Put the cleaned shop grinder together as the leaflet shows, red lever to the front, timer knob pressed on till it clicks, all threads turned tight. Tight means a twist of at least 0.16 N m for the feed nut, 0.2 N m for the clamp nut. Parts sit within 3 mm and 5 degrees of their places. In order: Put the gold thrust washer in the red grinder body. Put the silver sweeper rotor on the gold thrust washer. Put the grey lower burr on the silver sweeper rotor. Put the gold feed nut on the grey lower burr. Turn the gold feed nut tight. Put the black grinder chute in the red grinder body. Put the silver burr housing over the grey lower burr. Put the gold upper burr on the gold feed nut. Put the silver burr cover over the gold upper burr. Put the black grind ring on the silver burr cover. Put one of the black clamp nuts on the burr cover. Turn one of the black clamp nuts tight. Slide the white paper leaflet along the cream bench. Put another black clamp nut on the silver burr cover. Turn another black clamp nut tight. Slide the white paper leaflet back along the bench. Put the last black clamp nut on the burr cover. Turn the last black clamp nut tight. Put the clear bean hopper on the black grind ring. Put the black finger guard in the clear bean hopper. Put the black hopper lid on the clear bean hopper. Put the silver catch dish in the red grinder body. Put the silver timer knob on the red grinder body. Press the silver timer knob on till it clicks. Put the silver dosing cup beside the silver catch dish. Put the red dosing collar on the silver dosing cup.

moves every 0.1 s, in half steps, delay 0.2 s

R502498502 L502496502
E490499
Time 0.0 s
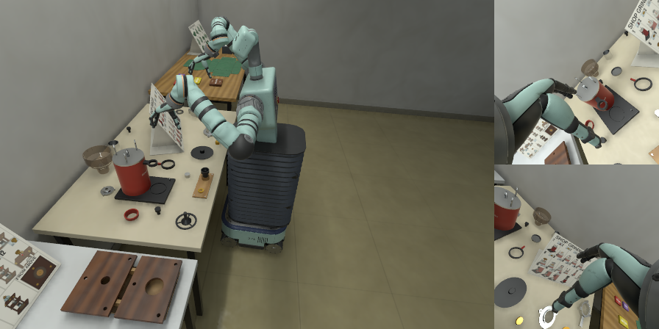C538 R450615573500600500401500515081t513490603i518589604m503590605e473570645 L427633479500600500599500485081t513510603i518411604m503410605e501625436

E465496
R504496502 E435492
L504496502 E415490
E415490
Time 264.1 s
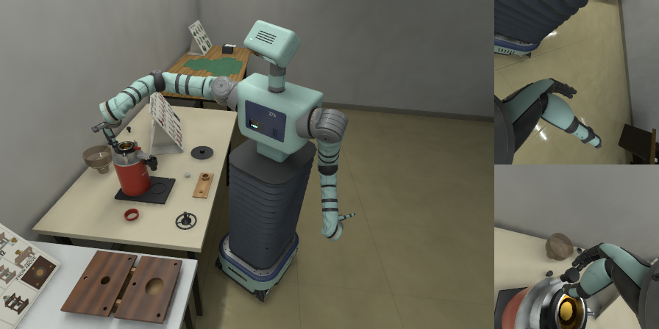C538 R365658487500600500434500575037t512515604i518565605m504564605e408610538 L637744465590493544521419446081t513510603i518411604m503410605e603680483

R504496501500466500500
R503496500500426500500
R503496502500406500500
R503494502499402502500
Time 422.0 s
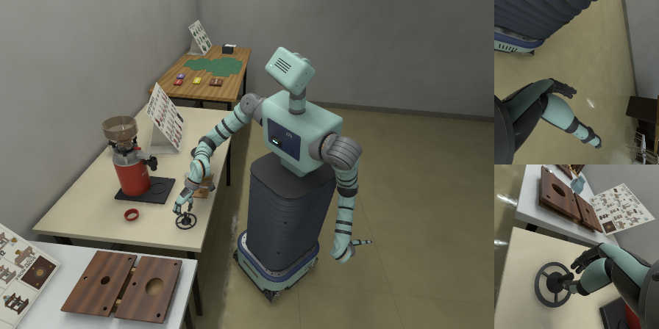C538 R445712437500600500425500434025t512521605i517558606m503558605e462685526 L655761439598493520506419442081t513510603i518411604m503410605e625696465

hold
hold
Rt500507500i500494500m500495500
hold
Ri500494500m500495500
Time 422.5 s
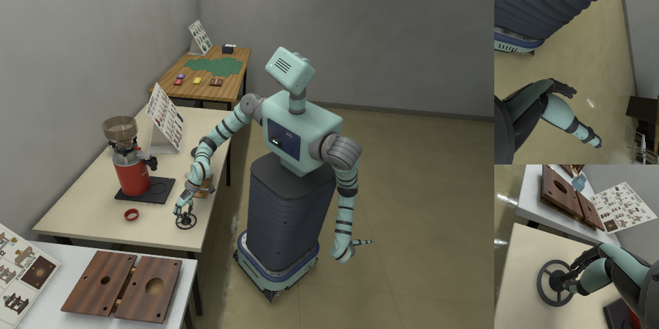C538 R445714437500600500425500434023t513522605i517557606m503558605e462685526 L655761439598493520506419442081t513510603i518411604m503410605e625696465

Rt500506500i500493500m500495500
Rt500505500i500494500m500495500
Rt500503500i500496500m500495500
Rt500500499i500499499m500495500
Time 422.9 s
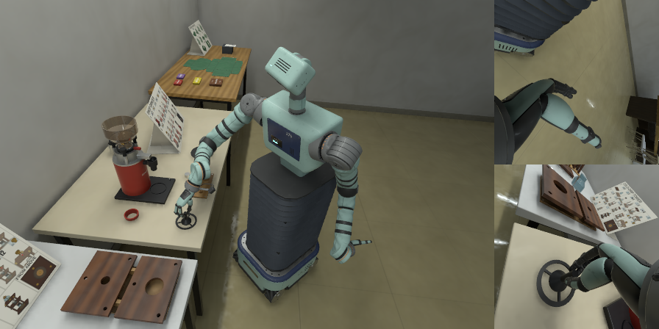C538 R445714437500600500425500434010t513528605i518550606m503551605e462685526 L655761439598493520506419442081t513510603i518411604m503410605e625696465

Rm500495500
Rt500504499i500496499m500499500
Rt501511498i500492498m500499499
Rt501516496i499489497m501498498
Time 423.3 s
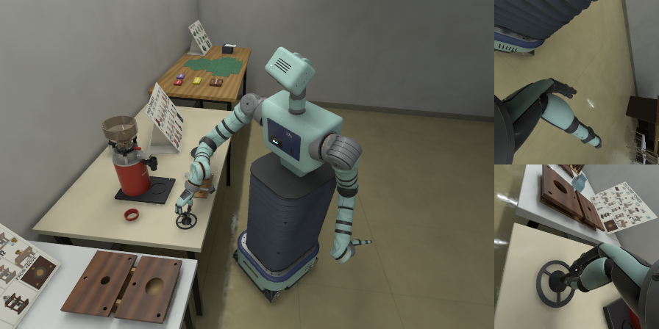C538 R445714437500600500425500434009t512527605i518550606m503547606e462685526 L655761439598493520506419442081t513510603i518411604m503410605e625696465

hold
Rm500496498
R500496500t502514495i499489496
R500482500
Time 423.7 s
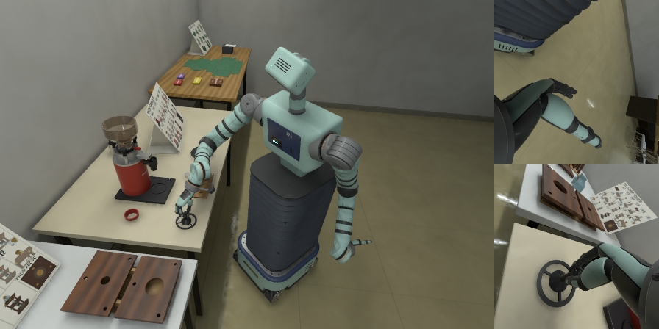C538 R445714437500600500425500434007t512529605i517549606m504548605e462685526 L655761439598493520506419442081t513510603i518411604m503410605e625696465

R500458500
R495434502t502515495
R485412505500502500500i500488496m501495498
R478402506500504500500t502516494i500488495
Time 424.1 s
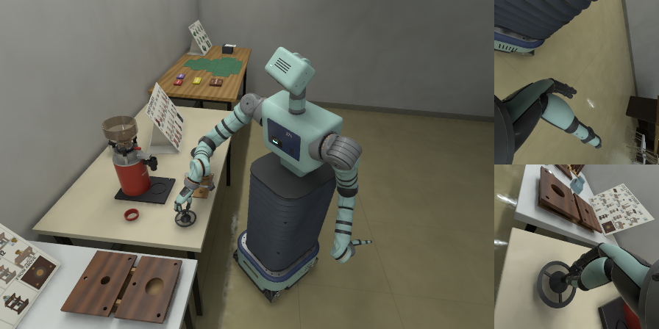C538 R444705437500600500425500434006t512530605i517549606m503548605e460683524 L655761439598493520506419442081t513510603i518411604m503410605e625696465

R473400508t503517494i499487495
R470398509500504500500t503518493m501494497e465448481
R472398510
R471400512500504500500i499487495
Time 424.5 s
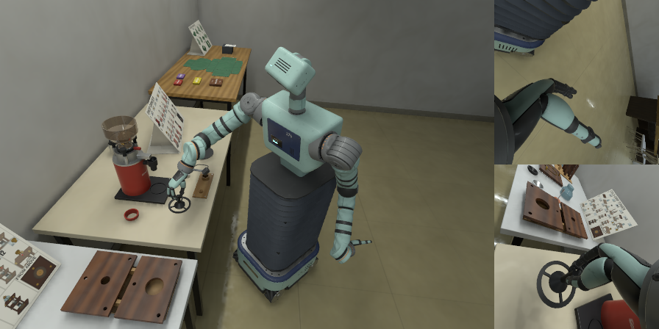C538 R438684439500600499423500436006t512530605i517548606m503548605e453674520 L655761439598493520506419442081t513510603i518411604m503410605e625696465

R470400516502506501500
R468402519502506501500
R469402522500504500500
R467404527500504500500
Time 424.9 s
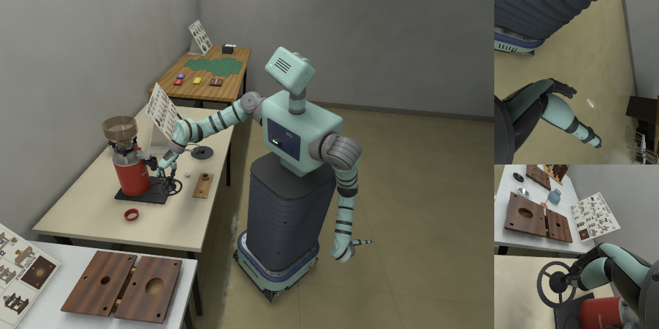C538 R431662442500600500421500439006t512530605i517549606m504548605e446660518 L655761439598493520506419442081t513510603i518411604m503410605e625696465

R465406533500506500500e479436509
R462412540500508500500e484440513
R459418548500508500500e486442524
R458424554500508500500e487436538
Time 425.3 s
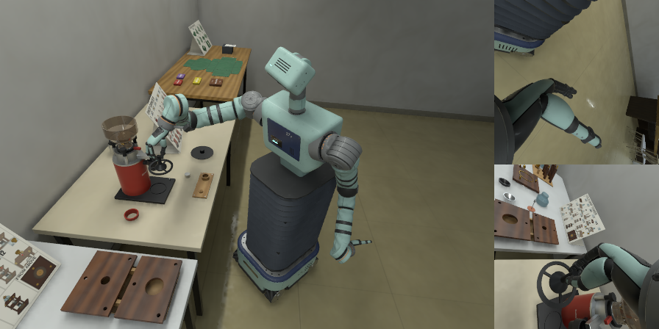C538 R423642449500600500418500442006t512530605i517549606m504548605e441645520 L655761439598493520506419442081t513510603i518411604m503410605e625696465

R456428560500508500500e492436546
R451430560499510502500e495446537
R448432557499512502500e499458519
R441438554502512501500
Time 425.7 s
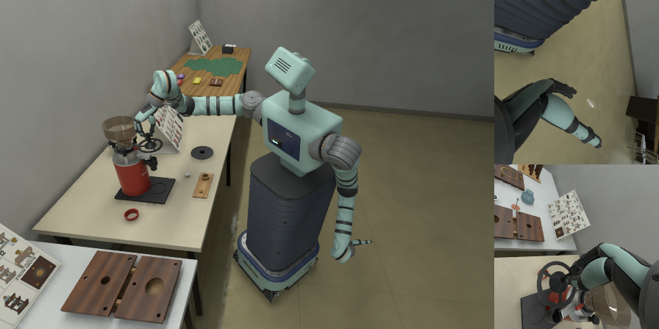C538 R412626461500600500415500448006t512530605i517549606m504548605e439631529 L655761439598493520506419442081t513510603i518411604m503410605e625696465

R433444552502512501500
R427458552499512502500
R419470553499514502500e501492483
R418486552501516503500e501494483
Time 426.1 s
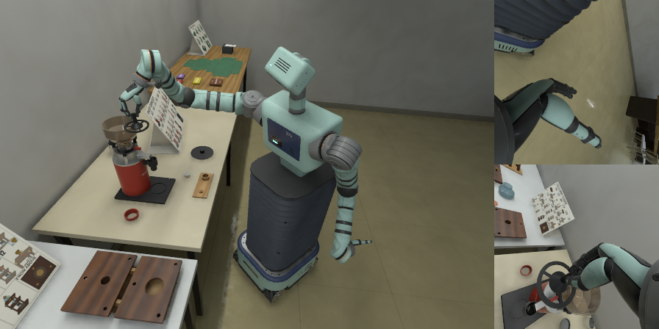C538 R397614473501600499410500456006t512530605i517549606m504548605e439623530 L655761439598493520506419442081t513510603i518411604m503410605e625696465

R420500551501518503500e500492489
R437516541501514503500
R467532523501508503500
R487532510
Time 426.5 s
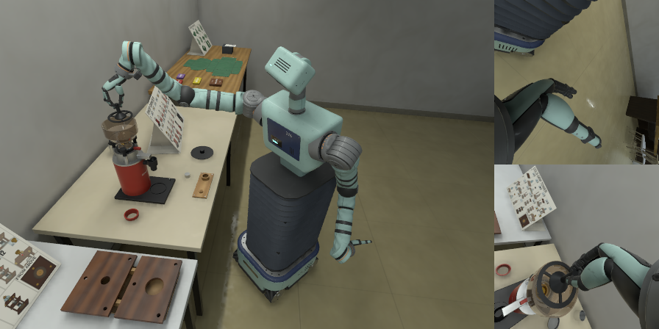C538 R380615484501600499406501466006t512530605i517549606m504548605e439622528 L655761439598493520506419442081t513510603i518411604m503410605e625696465

R499514502501502503500
hold
hold
hold
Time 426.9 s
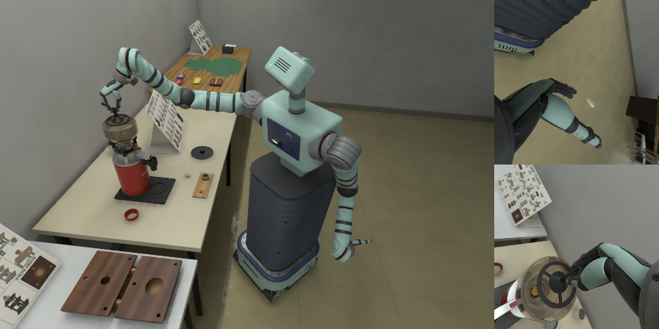C538 R378619485500600500405500468006t512530605i517549606m504548605e439625530 L655761439598493520506418442081t513510603i518411604m503410605e625696465

hold
hold
hold
R504496500
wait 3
R505504504497500503500
R507512505493500506500
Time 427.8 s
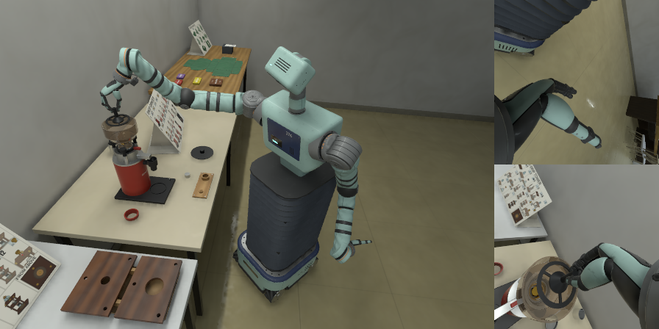C538 R378619485500600500405500468006t512530605i517549606m504548605e439625529 L655761439598493520506419442081t513510603i518411604m503410605e625696465

R505516504494500504500
R503516503
R502516501
R503516499
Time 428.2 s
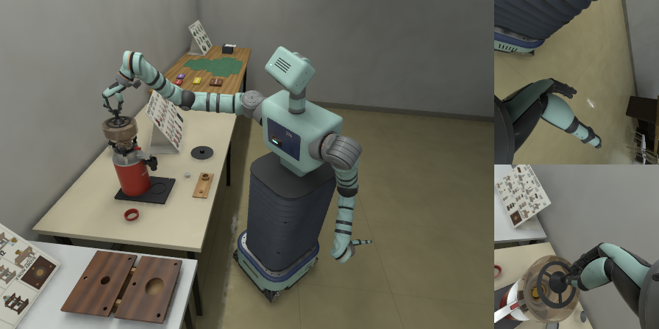C538 R378623486497600496405496468006t512530605i517549606m504548605e439630534 L655761439598493520506418442081t513510603i518411604m503410605e625696465

R504516500
R504514502
R502514501
R502516501
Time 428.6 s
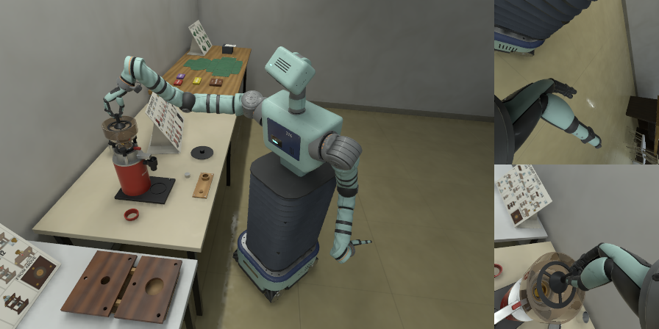C538 R379627485497600496405496468006t512530605i517549606m504548605e439633535 L655761439598493520506419442081t513510603i518411604m503410605e625696465

R502518501
R504516500
R504518500
R502520501
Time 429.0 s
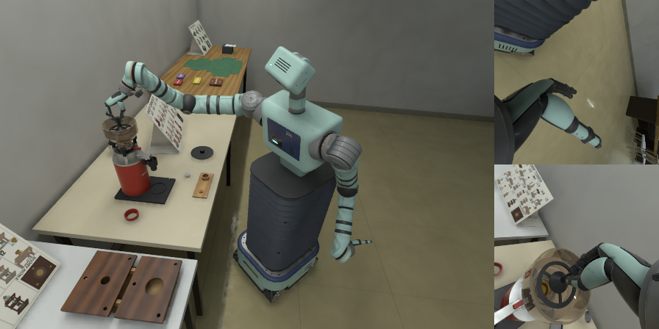C538 R378632486497600496405496468006t512530605i517549606m504548605e440636537 L655761439598493520506419442081t513510603i518411604m503410605e625696465

R502524501
R502524501
R504514502t504518494i500487495m500494497
hold
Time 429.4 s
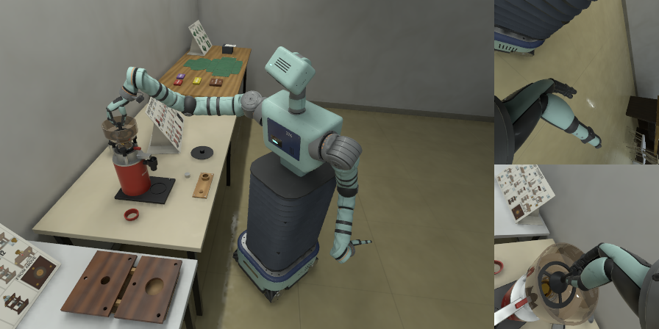C538 R378637486497600496405496468006t512530605i517549606m504548605e440640538 L655761439598493520506419442081t513510603i518411604m503410605e625696465

hold
hold
hold
hold
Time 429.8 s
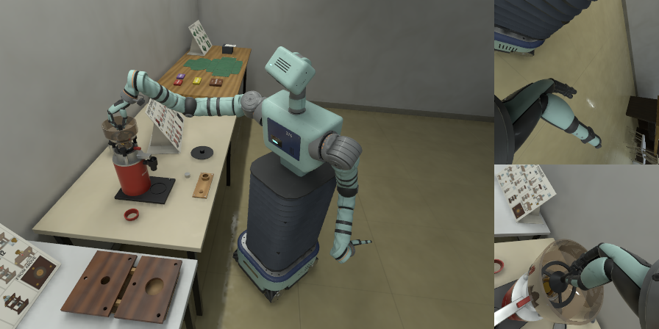C538 R379639486498600496405496468005t513530605i519548606m503547605e440640539 L655761439598493520506419442081t513510603i518411604m503410605e625696465

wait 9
Rt502514495i498490496m500496498
Rt501505499i499496499m500498500
Rt500499500i500501500m500501500
Rt500499500m500501500
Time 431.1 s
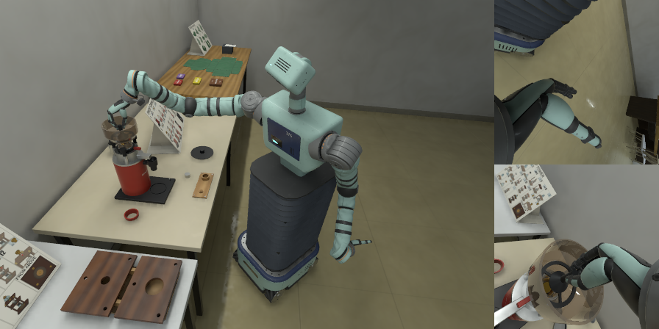C538 R379639486498600496405497468006t513530605i518549606m503548605e440640539 L655761439598493520506419442081t513510603i518411604m503410605e625696465

Rt500498500i501501500m500502500
Rt500498500i500502500m500502500
R503496499t500495499i500506499m500505499
Rt500491500i499510499m500510500
Rt500489499i499512499m500513500
Ri499508500
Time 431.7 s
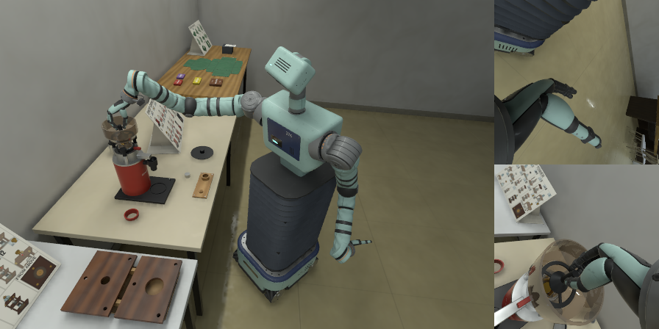C538 R378639485498600496405497468018t513524605i519555606m503554605e440640539 L655761439598493520506419442081t513510603i518411604m503410605e625696465

Rm500505500
Rt500498500i500501500
hold
hold
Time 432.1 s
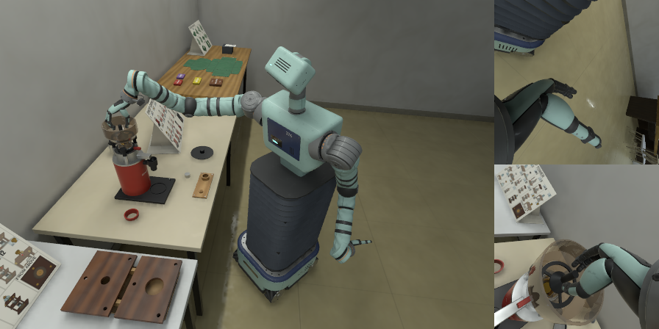C538 R378639486498600496405497468035t513515604i518563605m503563605e440640539 L655761439598493520506419442081t513510603i518411604m503410605e625696465

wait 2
R502492501
R502472501
R506446502
R521436517
R538440539
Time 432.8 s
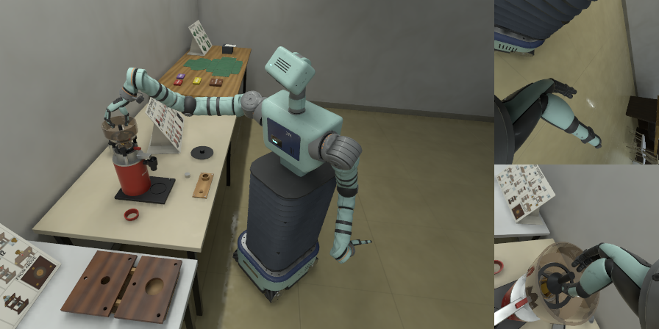C538 R379633486498600496405497468035t513515604i518563605m503563605e440637537 L655761439598493520506418442081t513510603i518411604m503410605e625696465

R555464560500498500500
R569492574e522510589
R572516577501498498500e531520597
R569532574e541524599
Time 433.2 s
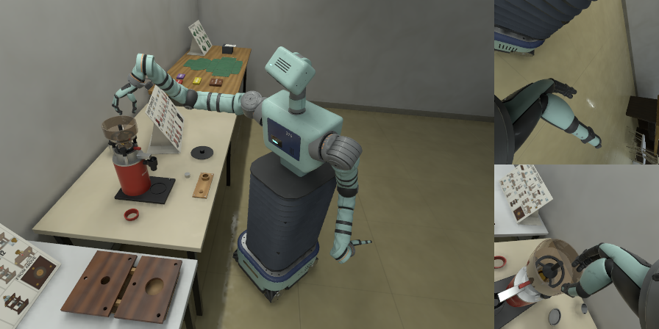C538 R390626498497600496406495468035t513515604i518563605m503563605e442635551 L655761439598493520506419442081t513510603i518411604m503410605e625696465

R567546569501496498500e547532591
R564554565e550546577
R559562561502496496500e552560563
R555568560e554572548
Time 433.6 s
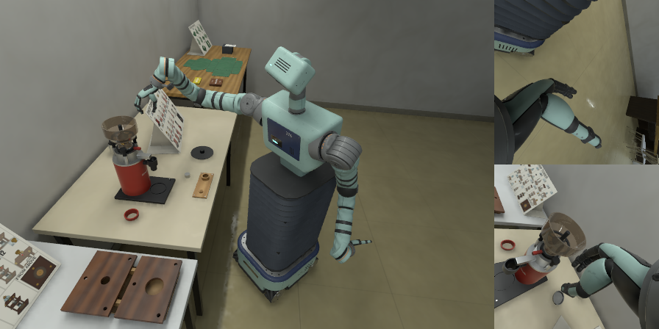C538 R404636514496600496406495466035t513515604i518563605m503563605e452644571 L655761439598493520506418442081t513510603i518411604m503410605e625696465

R553572559503498497500e558580537
R551574560503498497500e564582529
R549574559503496497500e570584520
R547576559503496497500e576586510
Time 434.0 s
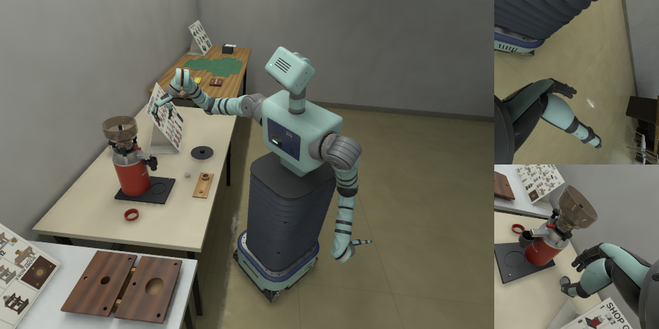C538 R415652527497600496407496463035t513515604i518563605m503563605e466662580 L655761439598493520506418442081t513510603i518411604m503410605e624696465

R546578556503496497500e581586499
R546578556503496497500e585584488
R545578558503496497500e588580476
R545578558503496497500e589574463
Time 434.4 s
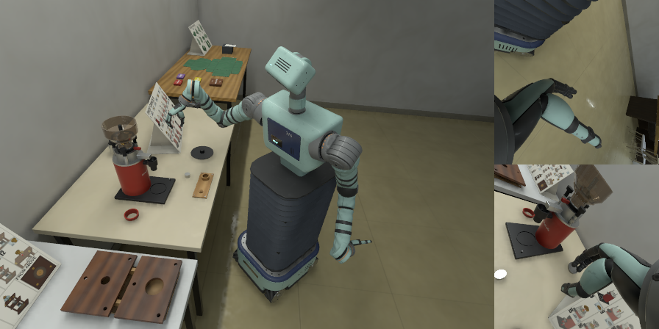C538 R425670540498600497408497460035t513515604i518563605m503563605e484683579 L655761439598493520506418442081t513510603i518411604m503410605e624696465

R546580556503494499500e588568454
R547580554503494499500e584558448
R550578553503494497500e578548443
R552578552503494497500
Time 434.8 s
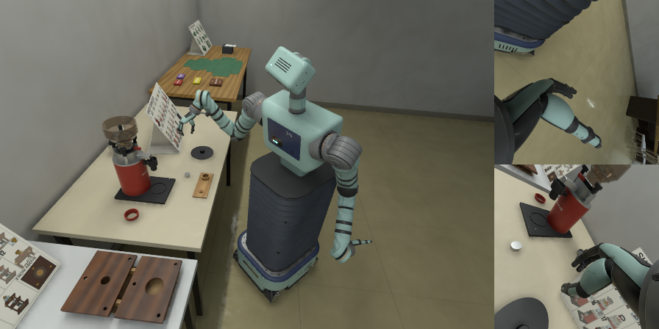C538 R434687552498600498410497456035t513515604i518563605m503563605e503698568 L655761439598493520506418442081t513510603i518411604m503410605e624696465

R554578546503494497500e583522461
R558574537503494497500e579514466
R542564524
R520554510
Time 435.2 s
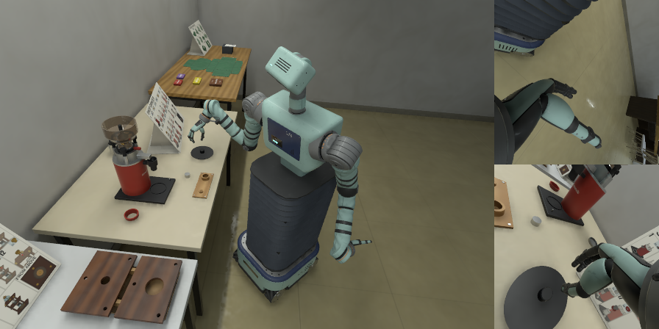C538 R446705562500600499413499451035t513515604i518563605m503563605e520704558 L655761439598493520506418442081t513510603i518411604m503410605e624696465

R506532502
hold
R502498501
hold
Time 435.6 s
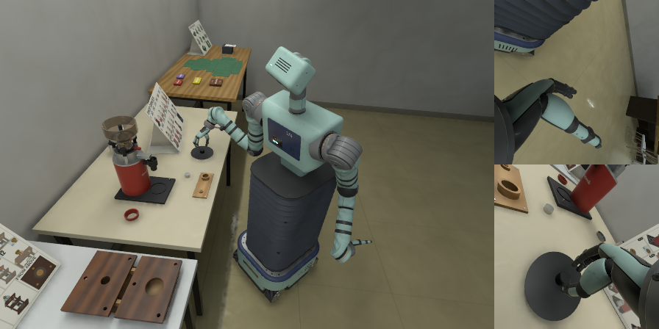C538 R448713563500600500413500451035t513515604i518563605m503563605e524706551 L655761439598493520506419442081t513510603i518411604m503410605e624696465

R500498500500498500500
R498510499
R496526498e495508470
R497530497e496508464
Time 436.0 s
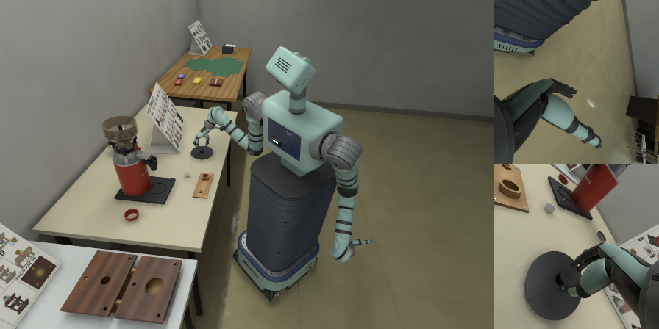C538 R448714564500600500413500451035t513515604i518563605m503563605e524706551 L655761439598493520506418442081t513510603i518411604m503410605e624696465

R499528497
R500516500
hold
R502498501
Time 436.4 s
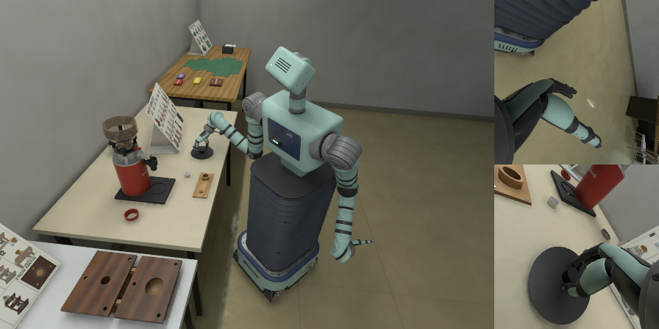C538 R448720563500600500413500451035t513515604i518563605m503563605e523707545 L655761439598493520506419442081t513510603i518411604m503410605e624696465

hold
Rt500503500i500497500m500498500
Rt500505500i500495500m500495500
Rt500505500i500495500
Rt500505500i500495500m500495500
Rt500504500i500495500m500495500
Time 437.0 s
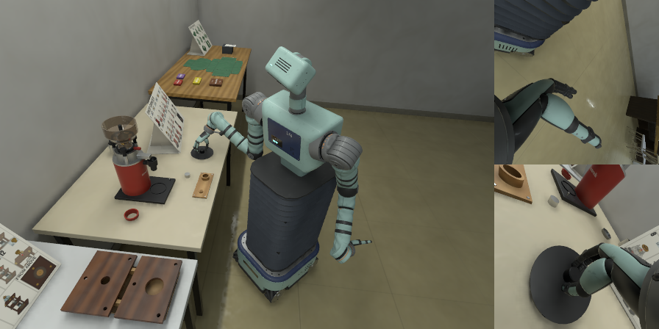C538 R448720563500600500413500451029t513518604i518560605m503560605e523707545 L655761439598493520506419442081t513510603i518411604m503410605e624696465

Rt500504500i500494500m500495500
Rt500499500i500499500m500495500
Rt500504499i500496499m500498499
Rt501517495i499489496m501495498
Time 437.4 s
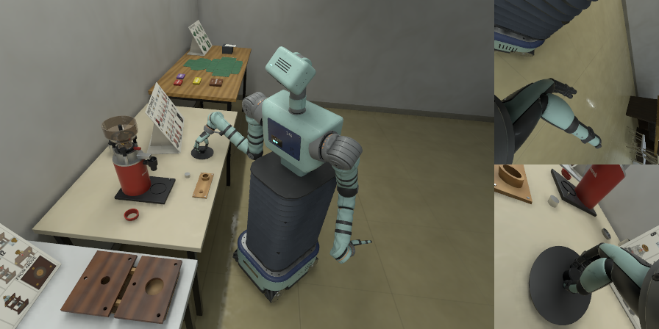C538 R448720563500600500413500451022t513520605i518556606m503554606e523707545 L655761439598493520506419442081t513510603i518411604m503410605e624696465

Rt503529489i499482493m501492496
Rt502524491i499485495m501493497
Rt503524492i499484495m500492497
R500492500t503524491i499484494
R499472497i499483494
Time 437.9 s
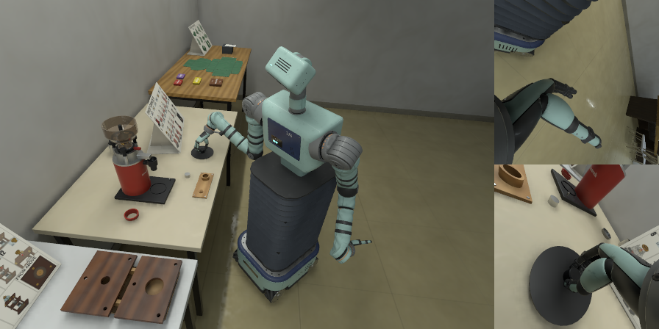C538 R448720563500600500413500451018t513523604i518554605m504554605e523707545 L655761439598493520506418442081t513510603i518411604m503410605e624696465

R495448496500502500500t503525490
R481430483500504500500t503526490m501491496e474492541
R465418470500508500500t503528488i498481492m501490496e459486557
R453416463500510500500t504531486i498479491m501489495e452474580
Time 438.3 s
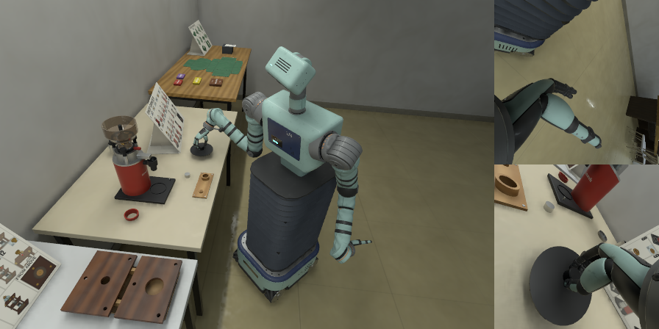C538 R446710562500600500412500452018t513524604i519554605m503554605e520706552 L655761439598493520506418442081t513510603i518411604m503410605e624696465

R448418463500508500500e437468580
R445418464499506502500e420462567
R444418464497506501500e414454557
R444416464497506501500e409444551
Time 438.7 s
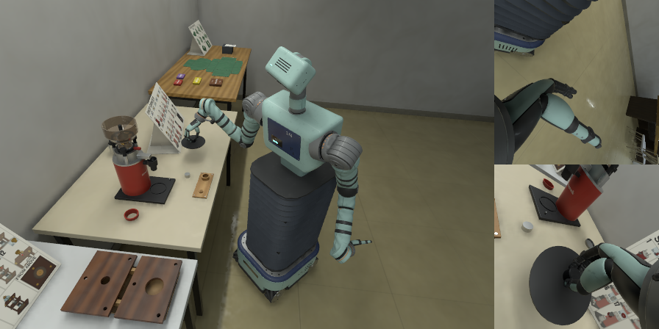C538 R434693553500600501409501458017t513524604i521553605m504554605e506699568 L655761439598493520506418442081t513510603i518411604m503410605e624696465

R446416463499506502500e409436542
R446416463499504502500e410430534
R446414463497504501500e412424524
R447416461499504502500e418420514
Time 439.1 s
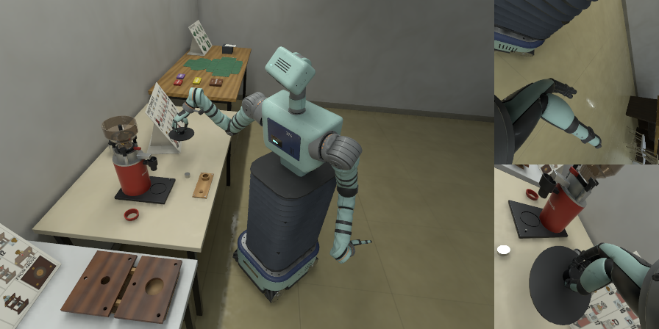C538 R422675545501600501408501462017t512524604i521553605m504554605e486684579 L655761439598493520506418442081t513510603i518411604m503410605e624696465

R449416461499504502500e422418505
R450414460e426418495
R450412458499502502500t506531486i496479491m500488495e432416487
R454412455498502504500
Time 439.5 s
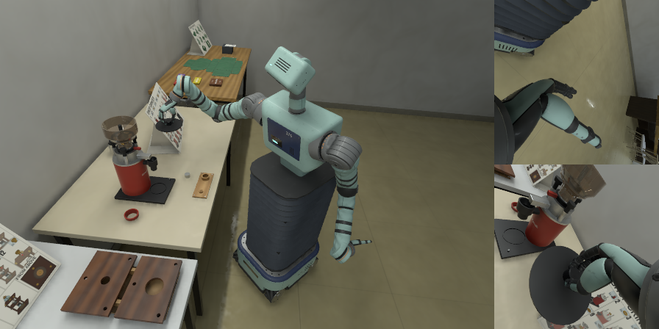C538 R410657536501600501407501464017t512524604i521553605m504554605e468665580 L655761439598493520506418442081t513510603i518411604m503410605e624696465

R459412453
R462414452e450416469
R463414448497502501500t508530486i490480490e454418459
R464416442e456420449
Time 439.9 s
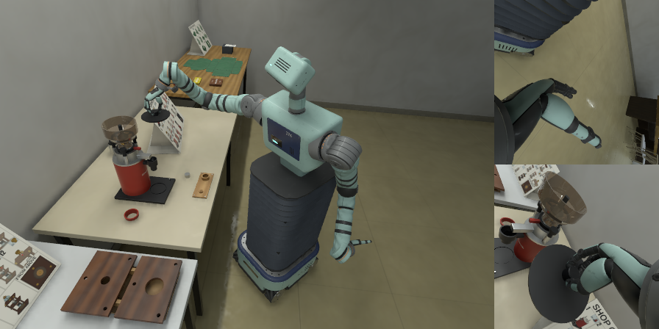C538 R400639526501600501406501466014t511525604i527551605m503553605e455645575 L655761439598493520506418442081t513510603i518411604m503410605e624696465

R466420436e460434440
R467428428498500504500e460450425
R466438419i501477491m501491496e458462407
R465456412498500504500e464480399
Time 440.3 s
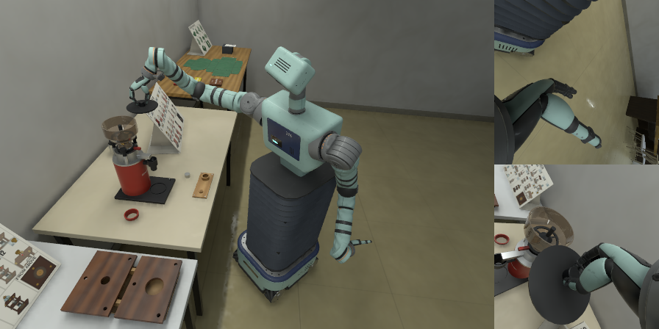C538 R391623512502600501406502467017t519524604i514555605m503551604e446629562 L655761439598493520506418442081t513510603i518411604m503410605e624696465

R463476407t498531486m501493497
R461496406498500504500
R462514415t495529486
R474530442t494529486i503476490m502493496
